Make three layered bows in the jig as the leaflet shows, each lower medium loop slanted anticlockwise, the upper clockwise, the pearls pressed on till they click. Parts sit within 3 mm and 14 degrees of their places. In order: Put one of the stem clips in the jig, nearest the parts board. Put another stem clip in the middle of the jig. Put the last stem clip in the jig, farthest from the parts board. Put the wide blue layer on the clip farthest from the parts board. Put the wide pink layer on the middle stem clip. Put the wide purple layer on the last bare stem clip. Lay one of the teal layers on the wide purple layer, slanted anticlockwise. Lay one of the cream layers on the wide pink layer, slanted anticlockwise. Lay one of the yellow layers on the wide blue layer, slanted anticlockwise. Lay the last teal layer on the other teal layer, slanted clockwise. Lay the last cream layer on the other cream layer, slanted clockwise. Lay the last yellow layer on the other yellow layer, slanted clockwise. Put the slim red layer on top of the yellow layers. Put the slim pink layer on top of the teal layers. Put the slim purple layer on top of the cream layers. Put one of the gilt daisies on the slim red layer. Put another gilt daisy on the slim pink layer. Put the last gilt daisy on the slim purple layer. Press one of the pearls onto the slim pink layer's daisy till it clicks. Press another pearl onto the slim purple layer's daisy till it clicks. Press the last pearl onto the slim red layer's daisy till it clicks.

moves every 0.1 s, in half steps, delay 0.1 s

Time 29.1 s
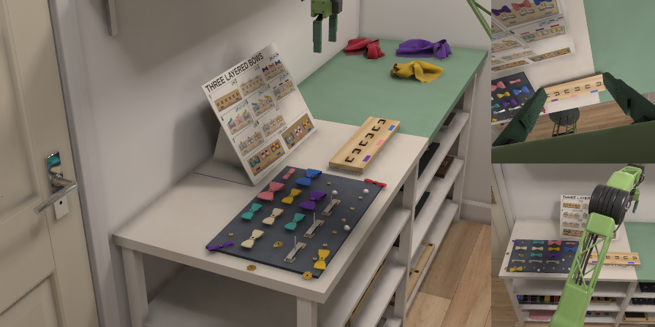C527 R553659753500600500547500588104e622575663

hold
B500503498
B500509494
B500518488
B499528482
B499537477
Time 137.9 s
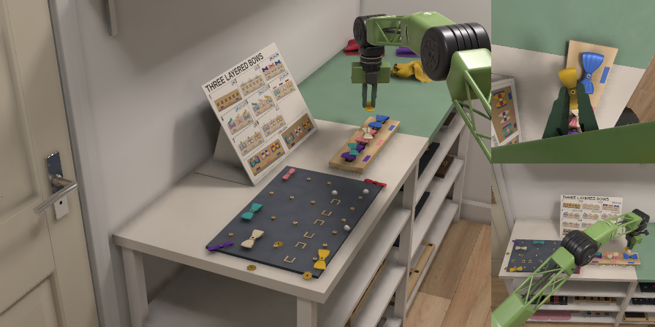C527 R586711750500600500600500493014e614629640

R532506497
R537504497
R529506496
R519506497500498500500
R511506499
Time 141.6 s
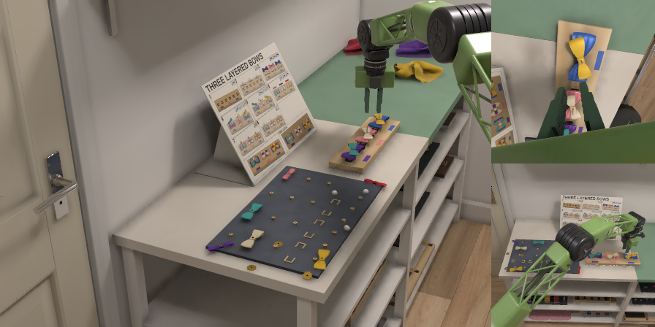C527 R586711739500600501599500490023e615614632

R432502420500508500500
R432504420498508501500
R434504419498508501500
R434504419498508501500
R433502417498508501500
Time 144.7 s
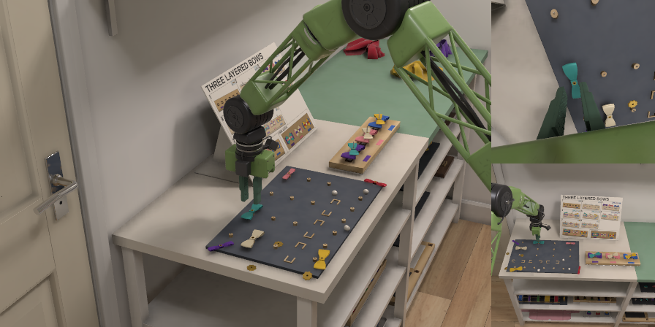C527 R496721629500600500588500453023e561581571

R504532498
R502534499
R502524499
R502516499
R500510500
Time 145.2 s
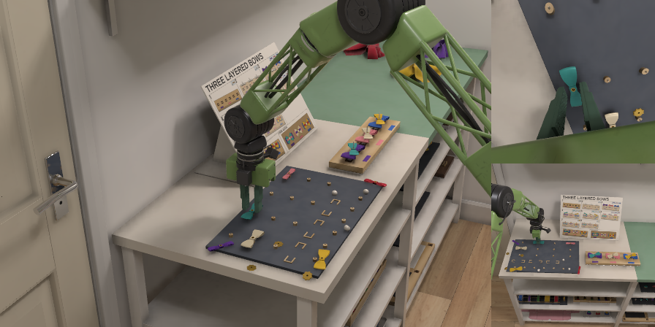C527 R497727629500600500589500454023e559584573

R500504500
hold
hold
R500500500500500500477
hold
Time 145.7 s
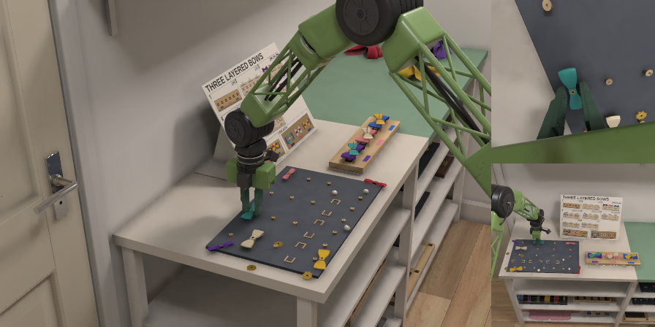C527 R497729629500600500589500454023e558585573

hold
hold
hold
hold
R500488500
R504476503
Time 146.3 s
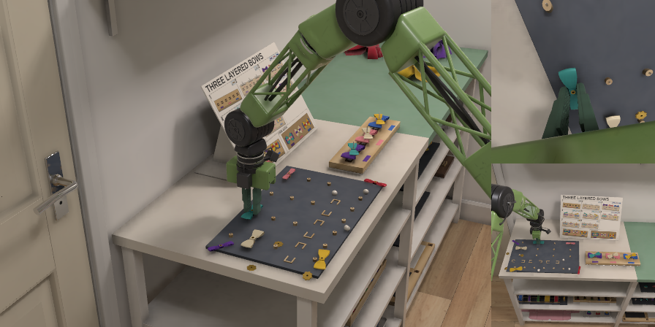C527 R497728629500600500589500454014e558585573

R523466519500504500500
R546466542500508500500
R562470556498510501500
R569478564500512500500
R572484566500512500500
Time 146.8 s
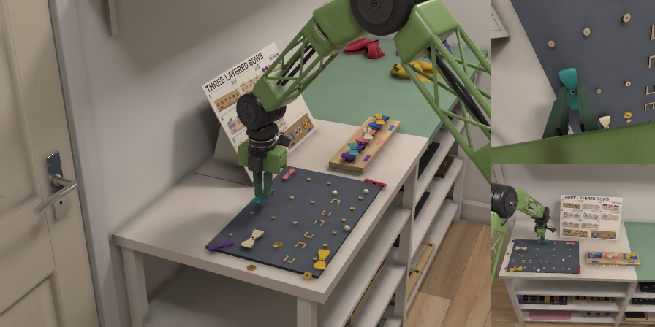C527 R505720637500600500586500449014e566580576

R573484564500512500500
R572484566500512500500
R572484566501510497500
R572484566501510497500
R573486564500512500500
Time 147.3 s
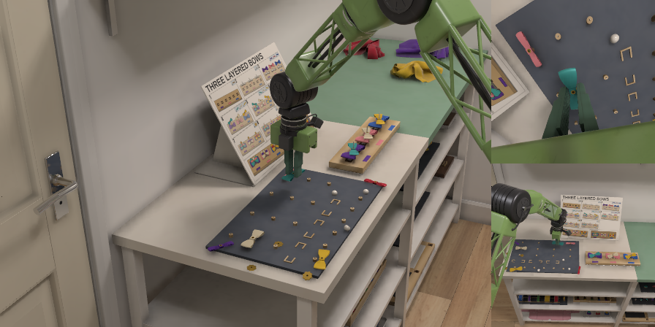C527 R526716655500600500580500440014e579579585

R574486566500512500500
R572486566500512500500
R572486566502512499500
R574486566502512499500
R572486566500512500500
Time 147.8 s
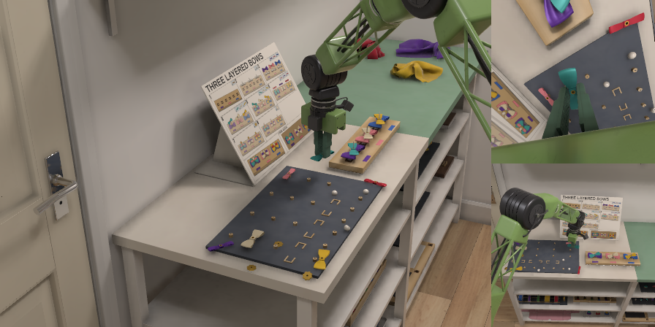C527 R546712674500600500573500431014e592579594

R571488565500512500500
R567492560500510500500
R562494556502510499500
R553500547502508499500
R541504535500506500500
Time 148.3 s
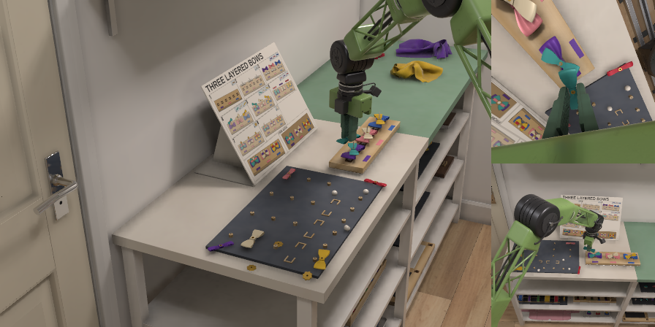C527 R565709691500600500565500424014e603582603

R525508523500504500500
R513510512
R505506504
hold
R500502500
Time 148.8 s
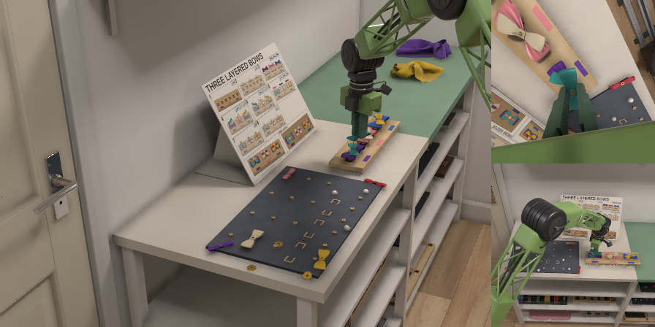C527 R571711697500600500562500422014e607584606

hold
hold
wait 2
R493502504
R488506508
R487508509
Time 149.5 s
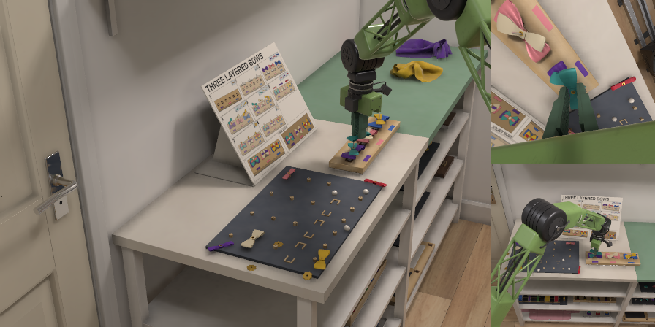C527 R571711697500600500562500422014e606585607

R488506508
R491506505
R496508502
R498508501
R500510500
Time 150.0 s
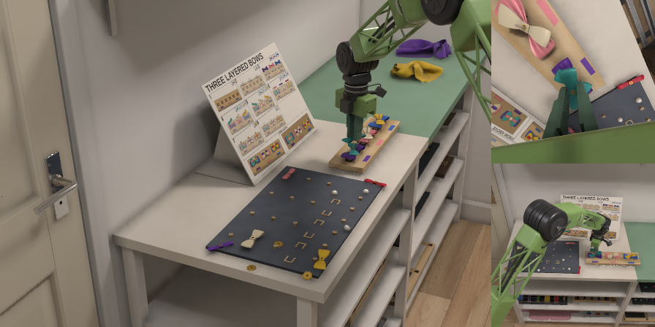C527 R568713699500600500562500422014e605587608

R500516500
R500518500
hold
hold
hold
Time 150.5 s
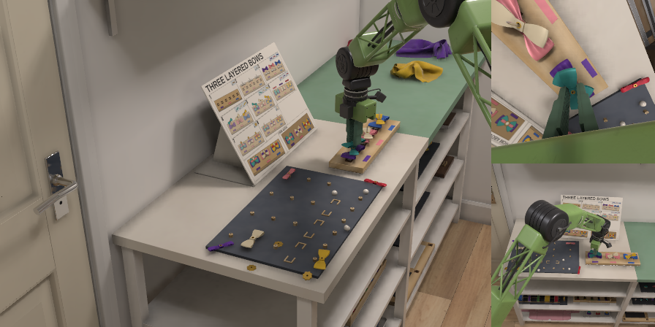C527 R568717699500600500562500422014e604589610

R500502500
hold
R500510500
R500518500
R500518500
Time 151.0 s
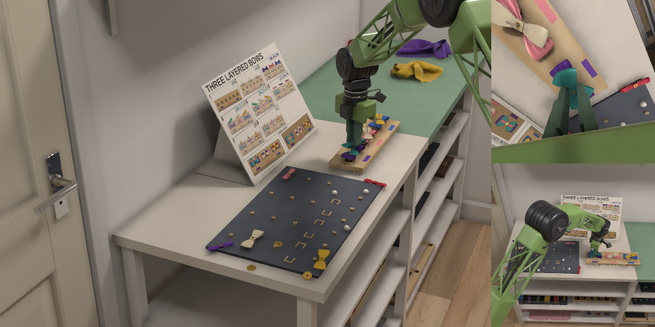C527 R568717699500600500562500422014e604589610

R500510500
hold
hold
R500500500500502500510
R500500500500502500509
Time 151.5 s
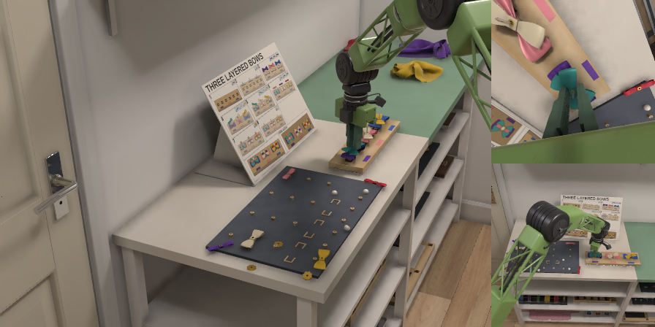C527 R568720699500600500562500422014e604590611

hold
hold
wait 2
R500492500
R500482500
R500470500
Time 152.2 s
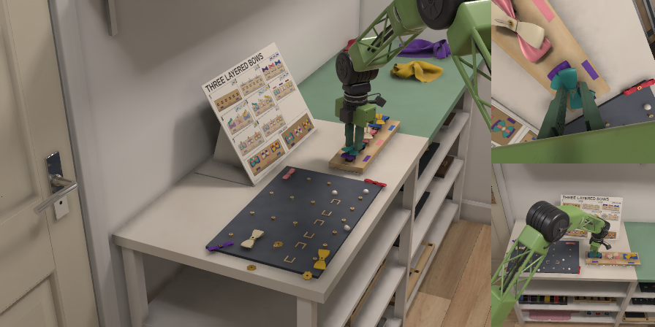C527 R568719699500600500562500421023e604590611

R495464496500498500500
R478468471500496500500
R459478442500494500500
R445488423500490500500
R439498416500490500500
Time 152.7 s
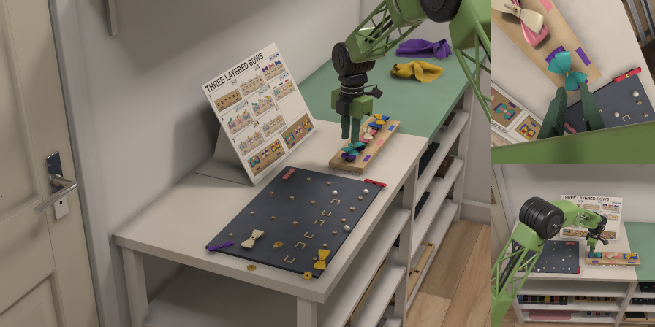C527 R563711692500600500564500423023e602584604

R436502414500490500500
R437504411499490498500
R438504413498490501500
R438506413498490501500
R439506412500490500500
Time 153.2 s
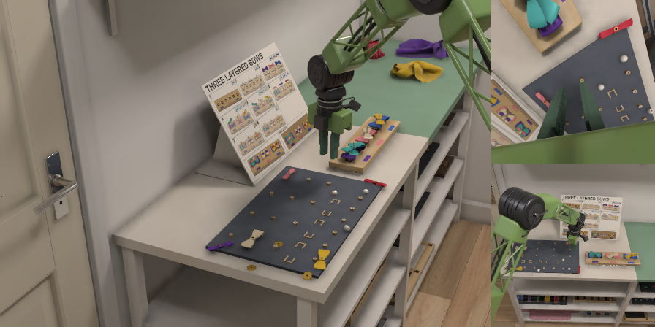C527 R546712668500600501571500430023e592576590

R437506411500490500500
R438504413498490501500
R437508416498490501500
R438506413498490501500
R438504413500490500500
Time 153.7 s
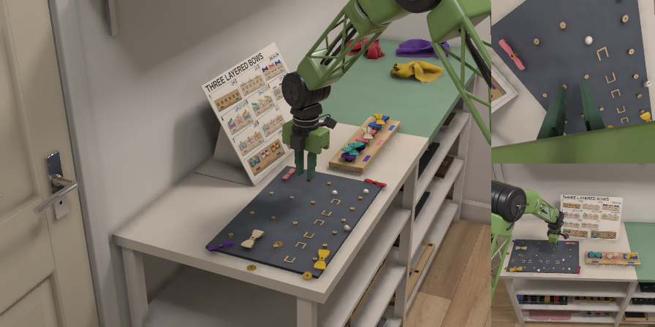C527 R529714644500600500578500437023e582572577

R438506413500490500500
R438506413498490501500
R438506413498490501500
R438506415500490500500
R440510418500490500500
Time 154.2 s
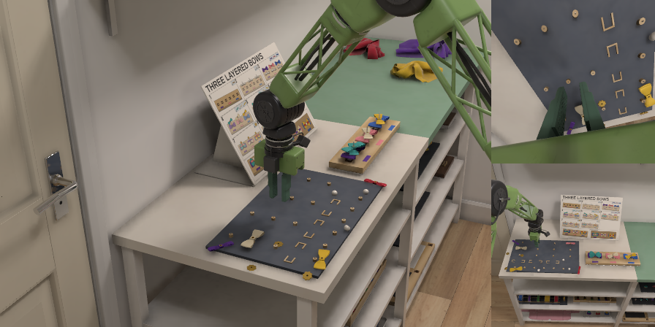C527 R511715620500600500583500445023e571569564

R445512423498490501500
R454514436498492501500
R464516451500494500500
R477516469
R487514484498498501500
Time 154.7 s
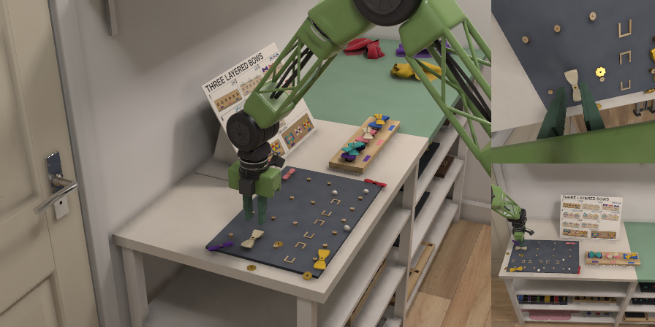C527 R498719600500600500588500452023e561570554

R495508494
hold
hold
hold
hold
R504516498502498499500
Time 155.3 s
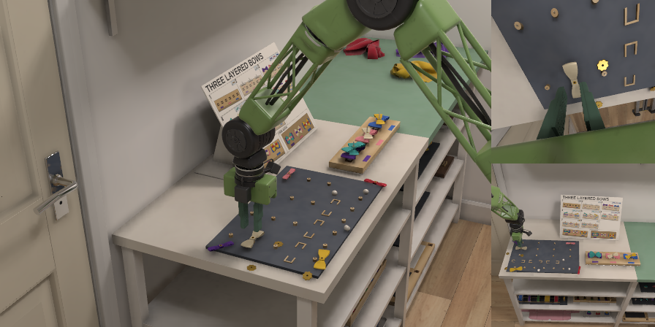C527 R496721598500600500588500453023e559572554

R506532499
R504534498
R502526499
R502518499
R500510500
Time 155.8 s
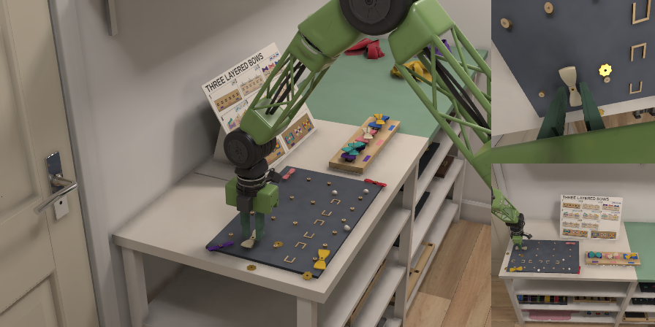C527 R497727598500600500589500454023e557574555

R500504500
hold
hold
hold
hold
R500498500500500500476
